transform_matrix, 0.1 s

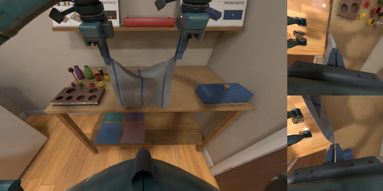R 468 -127 362, 21 0 -98, 98 -1 21, 6. L 474 136 344, 22 -1 -98, 98 0 22, 2. Base. Head 0 41. Camera 113 0 476, 75 0 -66, 0 -100 0
right matrix: 0.012 0.979 0.205 0.468 1.000 -0.012 0.001 -0.127 0.003 0.205 -0.979 0.362; gripper: 0.006
left matrix: 0.003 0.976 0.216 0.474 1.000 -0.002 -0.005 0.136 -0.005 0.216 -0.976 0.344; gripper: 0.002
base: 0.000 0.000 0.000
head: -0.001 0.720

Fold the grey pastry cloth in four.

left matrix: 0.004 0.976 0.216 0.474 1.000 -0.003 -0.005 0.136 -0.004 0.216 -0.976 0.344; gripper: 0.000
head: 0.001 0.720
